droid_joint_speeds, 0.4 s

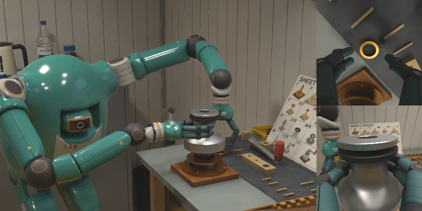R joints 78 26 -49 99 37 -20 109, 541 212 167, 38 93 -1, 93 -38 1, 64, tips 0 -41 145, 12 40 146, -12 40 146. L joints 121 95 -102 108 -78 76 65, 471 378 54, -1 1 -100, 86 51 0, 62, tips 0 40 146, 12 -39 147, -12 -39 147. Torso joints 391. Base. Camera 1582 -924 659, -72 65 -26, 67 74 -2

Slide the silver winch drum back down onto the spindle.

[-0.03, -0.01, -0.02, -0.02, -0.01, 0.04, -0.03, 0.61, 0.000, 0.000, 0.000, 0.000, 0.000, 0.000, 0.000, 0.000, 0.000, 0.00, 0.00, 0.00, 0.00, 0.00, 0.00, 0.00, 0.50, 0.000, 0.000, 0.000, 0.000, 0.000, 0.000, 0.000, 0.000, 0.000, 0.000, 0.000, 0.000, 0.000]
